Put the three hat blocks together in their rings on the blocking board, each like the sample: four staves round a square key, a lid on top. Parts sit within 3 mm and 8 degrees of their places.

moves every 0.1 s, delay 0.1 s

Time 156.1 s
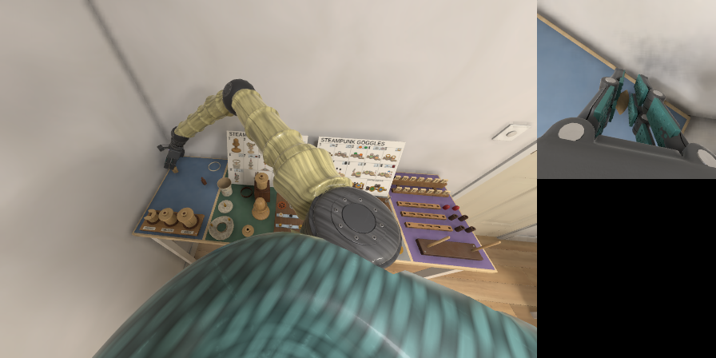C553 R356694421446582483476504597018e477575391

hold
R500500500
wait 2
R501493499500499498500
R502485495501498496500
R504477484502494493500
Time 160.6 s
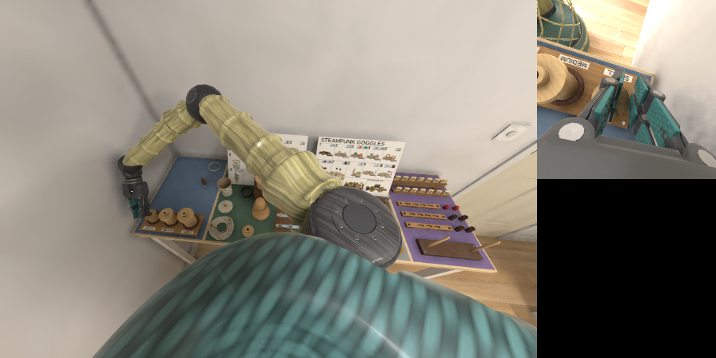C553 R353688341500582442400504507018e452573376

R500504500
R500504500
R500504500
hold
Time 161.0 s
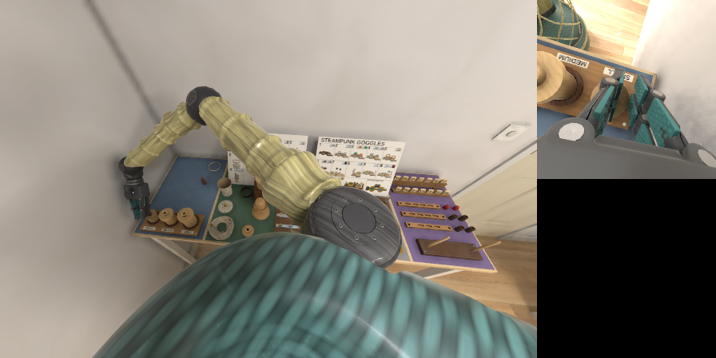C553 R353690341500582442400504506018e452574376

hold
R500500500
hold
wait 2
R500500499500500500515
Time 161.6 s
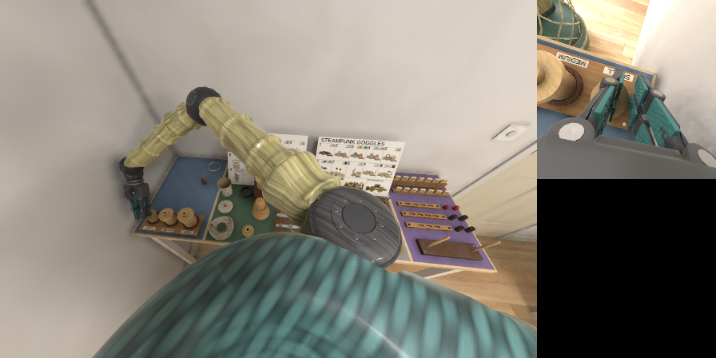C553 R353690341500582442400504506018e452574376

R500500499500500500506
hold
hold
R500497500
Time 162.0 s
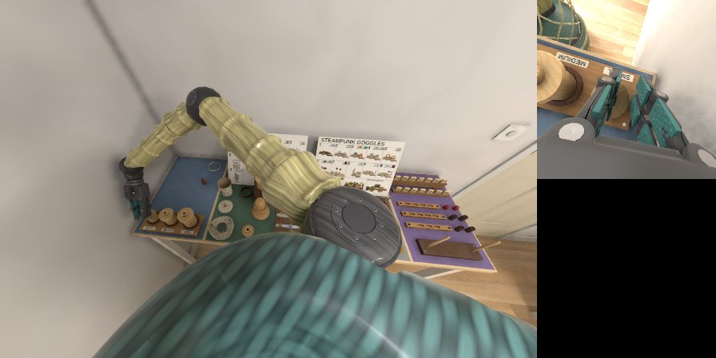C553 R353690341500582442400504506024e452574376

R501491501
R506485506502501499500
R517482517506502499500
R527482526509502500506
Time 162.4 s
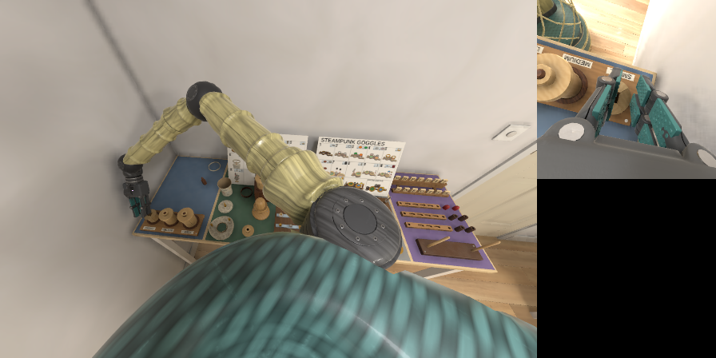C553 R354687342500582443400505507024e453570377

R534485532510502500500
R536490534511502499500
R536493535512503498500
R536494535512503498500
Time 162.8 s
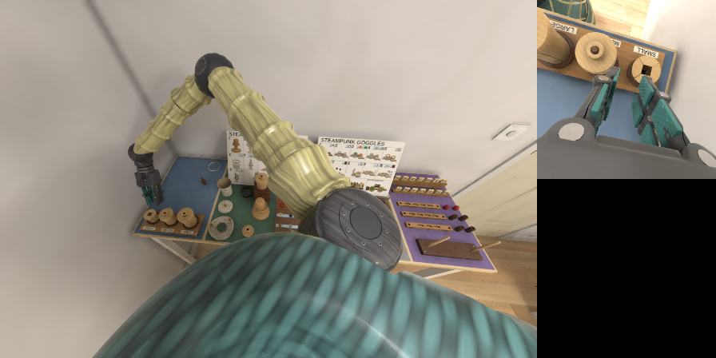C553 R367681355498590456401503511030e463555382

R537495535512502498500e522470506
R537496535512502499500e519472504
R536498535512502499500
R536499535512503498500
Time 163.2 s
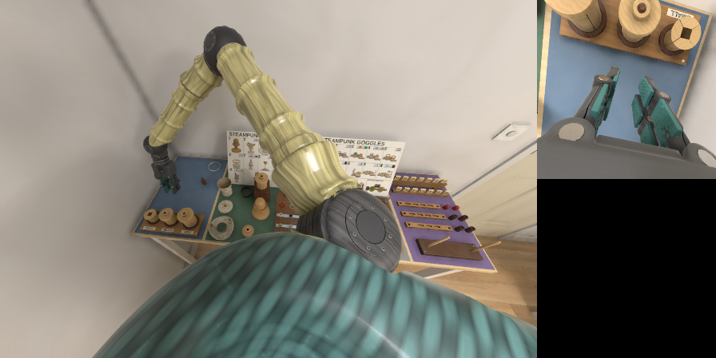C553 R385679372497597474401502517030e472541385

R536501535512503497500
R535503534512502498500
R533507533512502498500
R528510528510502498500
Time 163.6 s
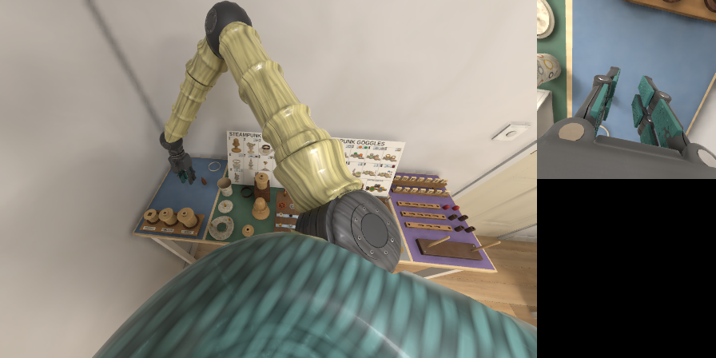C553 R398680385499599489402501520030e477530384

R519511518507501498500
R510511510
R504506504502500499500
R501502501
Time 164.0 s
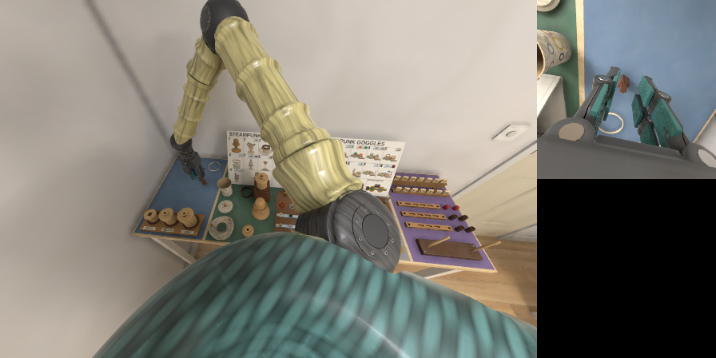C553 R407684394500600499402501522030e475527382

hold
hold
hold
R500507500
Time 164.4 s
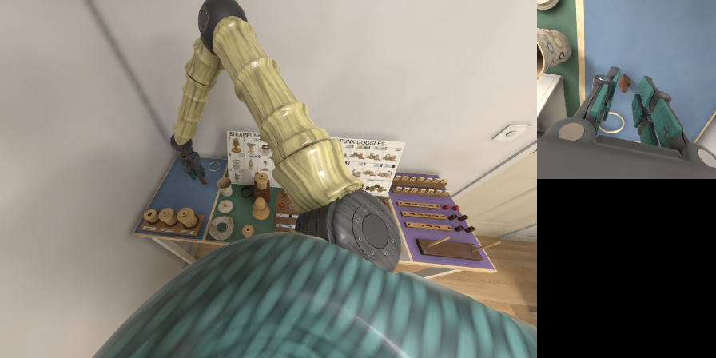C553 R408684394501600500402501522030e474527382

R500514500e497512503
R500518500
R500517500
R500515500
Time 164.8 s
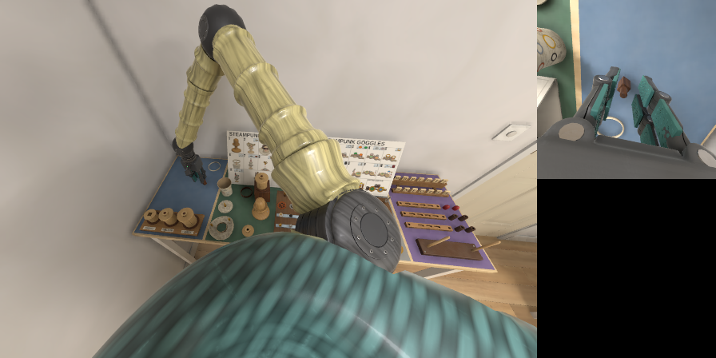C553 R408690394501600500402501522030e473531382

R499510500
R500505499
hold
hold
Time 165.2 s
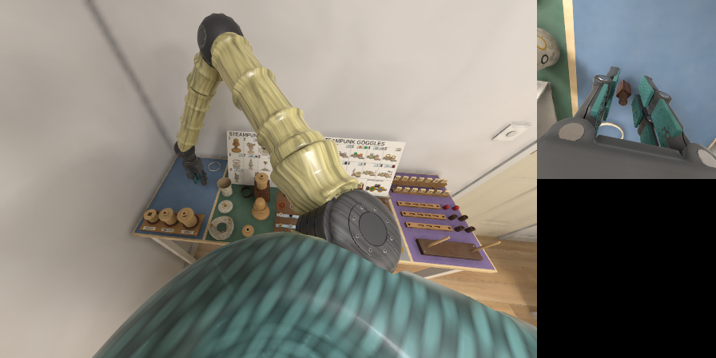C553 R408694394501600500402501522030e471535383

R500500500500500500477
hold
hold
hold
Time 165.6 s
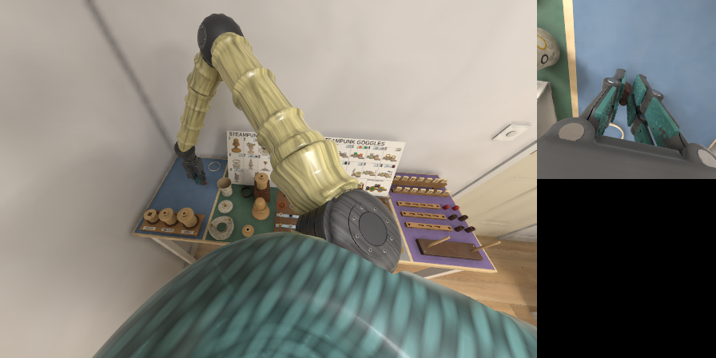C553 R408694395501600500402501522011e471535383

R500499499
hold
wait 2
R497492496500499500500
R492485491500498500500
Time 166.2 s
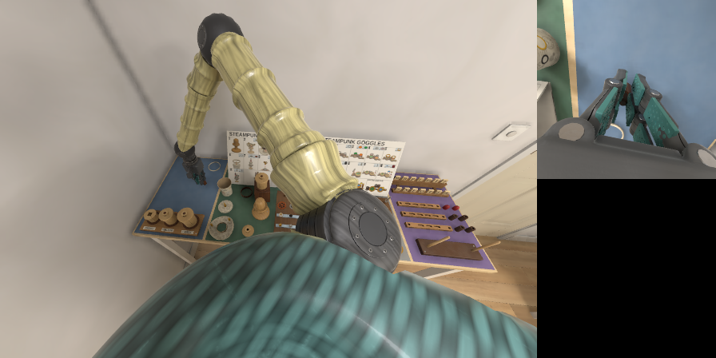C553 R408694394501600500402501522011e471535383

R482481480500495500500
R473481468500492500500
R466481462500490499500
R464482459500490499500
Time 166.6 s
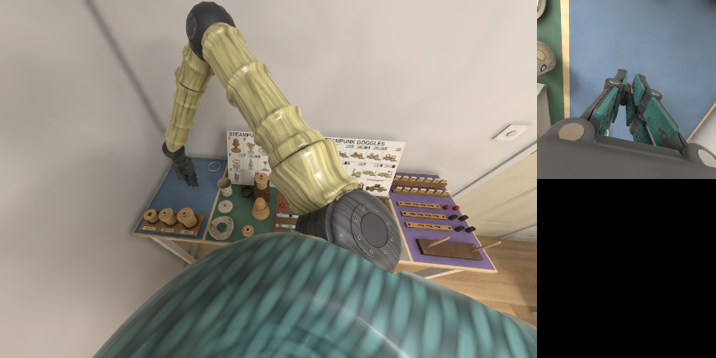C553 R399686384501600500401501513011e467529378

R465483459500490500500e479493483
R465484459500489500500
R464485459499489500500
R463487459499490500500
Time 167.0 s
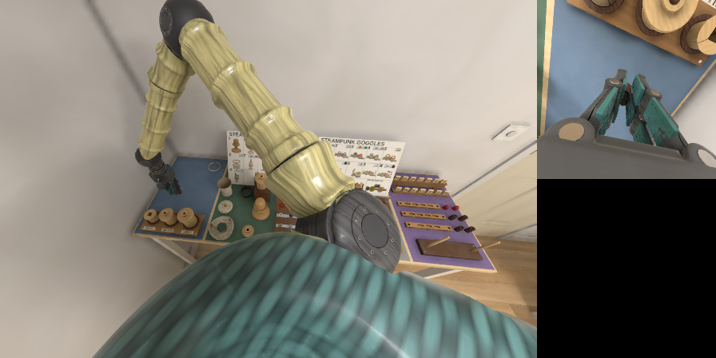C553 R383679367502600500400502497011e457526370

R463488458500490500500
R464490458500490500500
R465493459499490501500
R468498463499490500500e479511484
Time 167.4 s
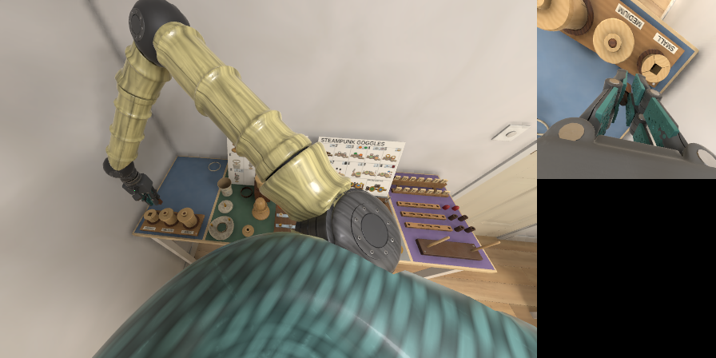C553 R369675351502600500401502484011e447525361

R476506474500493500500e483513488
R487511485500496501500
R495508494
hold
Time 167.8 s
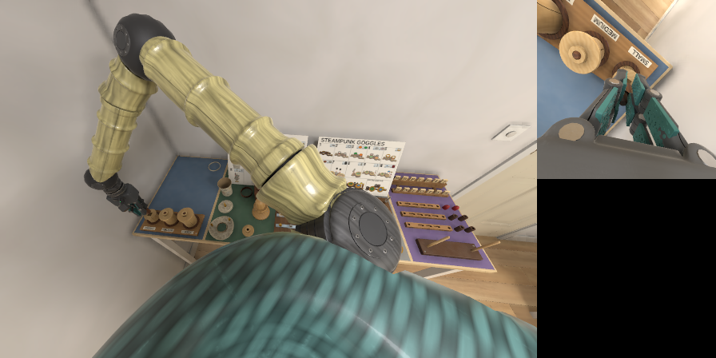C553 R359677339502600500404501473011e439530355

R500499500500500500500
R500500500
hold
R500503500
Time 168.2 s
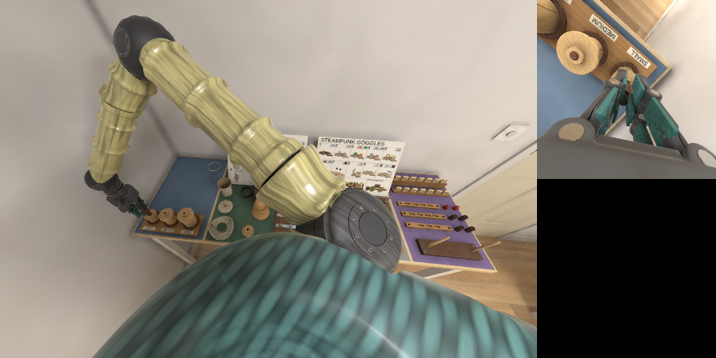C553 R359677339501600500404501473011e439531355

R500505500
R500507500
R500507500
R500508500
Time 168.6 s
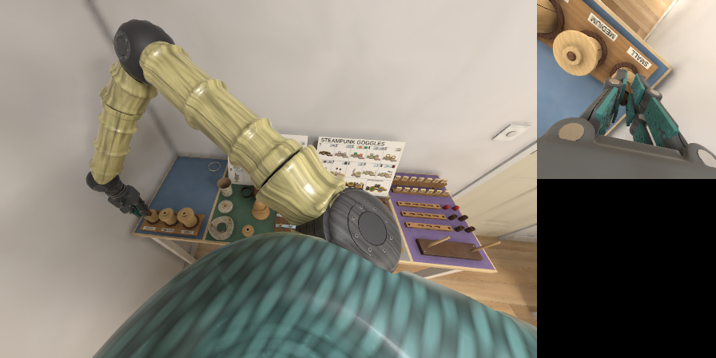C553 R359680339501600500404501473011e438532355

R500509500
R500510500
R500510500
R500510500
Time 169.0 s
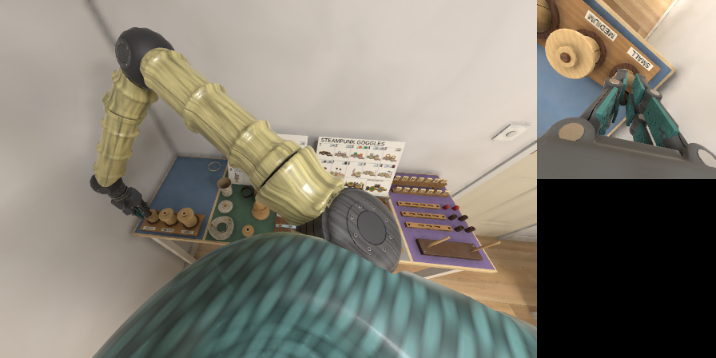C553 R359684339502600500404501473011e437535355

R500511499
R500511499
R500510500
R500508500
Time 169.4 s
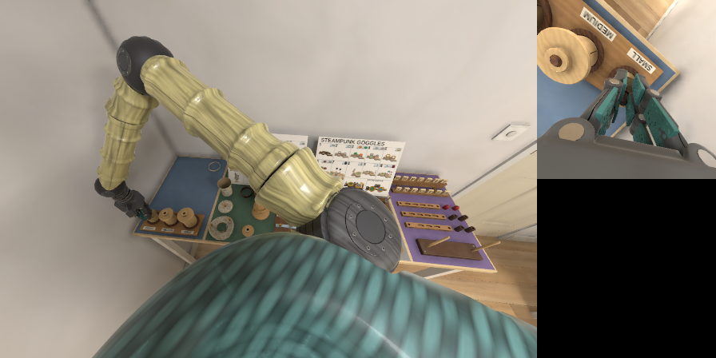C553 R359689339502600500404501473011e435539355

R500506500
R500503500
hold
hold
